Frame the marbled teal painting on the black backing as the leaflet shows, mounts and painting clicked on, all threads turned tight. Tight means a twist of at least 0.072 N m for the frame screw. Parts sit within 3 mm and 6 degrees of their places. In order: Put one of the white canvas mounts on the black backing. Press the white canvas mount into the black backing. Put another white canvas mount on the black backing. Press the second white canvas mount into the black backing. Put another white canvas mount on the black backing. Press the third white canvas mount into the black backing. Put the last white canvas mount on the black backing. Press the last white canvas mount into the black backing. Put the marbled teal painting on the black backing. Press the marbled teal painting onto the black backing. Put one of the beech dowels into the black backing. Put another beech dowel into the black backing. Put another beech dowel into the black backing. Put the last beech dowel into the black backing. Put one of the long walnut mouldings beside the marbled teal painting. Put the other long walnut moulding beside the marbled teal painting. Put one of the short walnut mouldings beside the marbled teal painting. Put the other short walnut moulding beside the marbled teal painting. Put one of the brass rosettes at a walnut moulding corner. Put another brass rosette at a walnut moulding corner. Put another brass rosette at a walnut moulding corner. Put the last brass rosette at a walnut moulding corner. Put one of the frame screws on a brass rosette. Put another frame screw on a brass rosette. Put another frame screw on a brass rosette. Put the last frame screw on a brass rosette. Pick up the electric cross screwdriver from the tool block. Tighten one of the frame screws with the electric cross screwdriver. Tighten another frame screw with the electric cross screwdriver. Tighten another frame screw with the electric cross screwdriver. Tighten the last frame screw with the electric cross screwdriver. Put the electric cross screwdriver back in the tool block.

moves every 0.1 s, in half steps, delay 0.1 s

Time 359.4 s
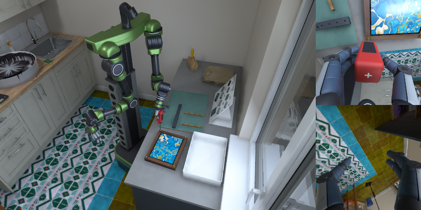C542 R369838528518594471576468443084t500449646i512550647m488550647e434793593 L493803561499600500450499413035t500526644i512474646m488474646e488794647

hold
L498516504
hold
L500516504
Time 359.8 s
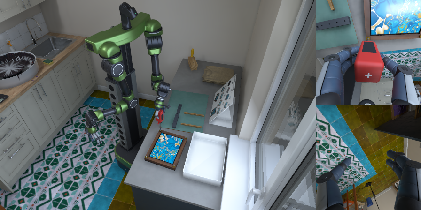C542 R369838528518594471576468443084t500449646i512550647m488550647e434793593 L493803561499600500450500413035t500526644i512474646m488474646e488794647

L501516503
L501516503
hold
hold
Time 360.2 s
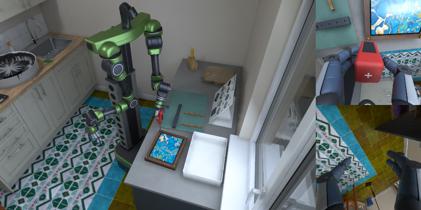C542 R369838528518594471576468443084t500449646i512550647m488550647e434793593 L493804561499600500450500413035t500526644i512474646m488474646e488794648

L500516504
L500518504
hold
hold
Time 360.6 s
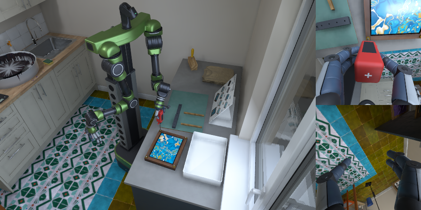C542 R369838528518594471576468443084t500449646i512550647m488550647e434793593 L493804561499600500450499413035t500526644i512474646m488474646e488794648

hold
hold
hold
L499518502
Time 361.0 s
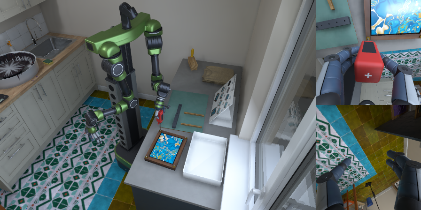C542 R369838528518594471576468443084t500449646i512550647m488550647e434793593 L493804561499600500450499413035t500526644i512474646m488474646e488794648

hold
hold
hold
hold
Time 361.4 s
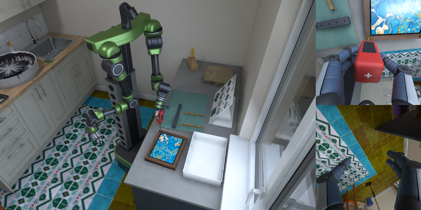C542 R369838528518594471576468443084t500449646i512550647m488550647e434793593 L493804561499600500450500413035t500526644i512474646m488474646e488794648

hold
hold
hold
hold
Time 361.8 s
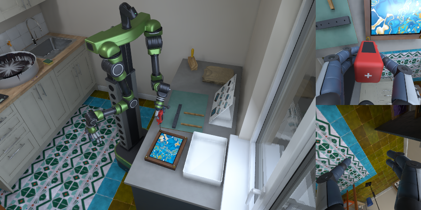C542 R369838528518594471576468443084t500449646i512550647m488550647e434793593 L493804561499600500451500413035t500526644i512473646m488474646e488794648

L501514503
hold
hold
L501506503500498500500
L501500503500492500500
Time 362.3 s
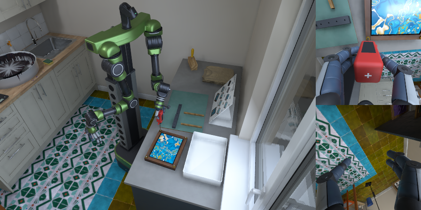C542 R369838528518594471576468443084t500449646i512550647m488550647e434793593 L493804561499600500452500412035t500526644i512473646m488474646e488794648

L501498503500488500500
L499492502500486500500
L501474494
L500452480
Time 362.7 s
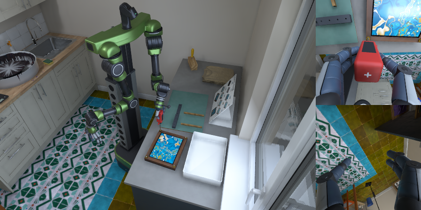C542 R369838528518594471576468443084t500449646i512550647m488550647e434793593 L493804561499600500458500409035t500526644i512473646m488473646e488794649

L504432449
L507428419
L509426396
L510426385
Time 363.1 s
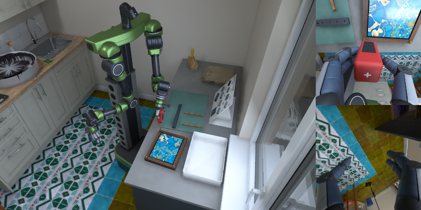C542 R369838528518594471576468443084t500449646i512550647m488550647e434793593 L494794550499600500459500409035t500526644i512473646m488473647e490790634

L509426383
L508426384
L507430395
L508436409
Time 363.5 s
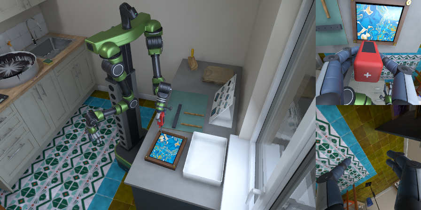C542 R369838528518594471576468443084t500449646i512550647m488550647e434793593 L496783532499600501459500409035t500526644i512473646m488473647e493780615

L507454439
hold
hold
L500494500
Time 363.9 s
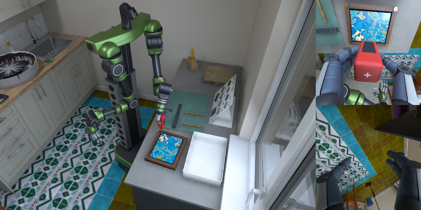C542 R369838528518594471576468443084t500449646i512550647m488550647e434793593 L496778524499600500459500409035t500526644i512473646m488473647e494775607

hold
hold
R499500502
R499508502e500510500 L498506504e501508498
R499524502e500524500 L498522504e501524498
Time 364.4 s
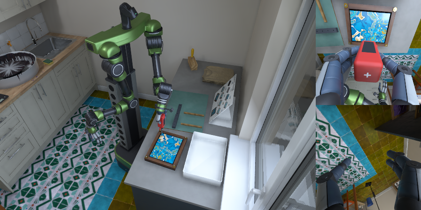C542 R369838528518594471576468443084t500449646i512550647m488550647e434793593 L496778524499600500459500409035t500526644i512473646m488473647e494775607

R501544503e500542500 L500542504e500542500
R501560503e502552501 L500558504e499554502
R501566503e502556501 L501564503e501560503
R499562502e500558500 L501562503e499558502
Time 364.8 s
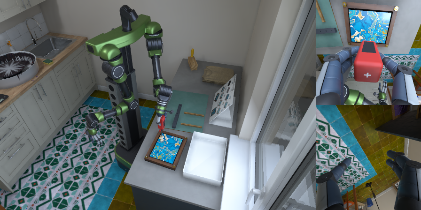C542 R369845528518594471576468443084t500449646i512550647m488550647e434800593 L496784524499600500459500409035t500526644i512473646m488473647e493782607

R498558504e500558500 L498558504e500558500
R498556504e500558500 L498554504e501556498
R498550504e498558499 L498546504e500554496
R499536502e498550499 L500532504e502542492
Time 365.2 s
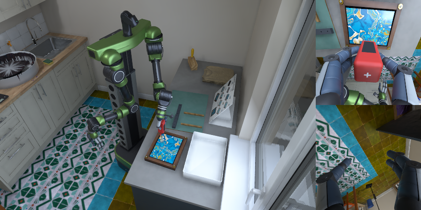C542 R369854528518594471576468443084t500449646i512550647m488550647e434809593 L496794524499600500459500409035t500526644i512473646m488473647e493792608

R499518502
hold
L499498502
hold
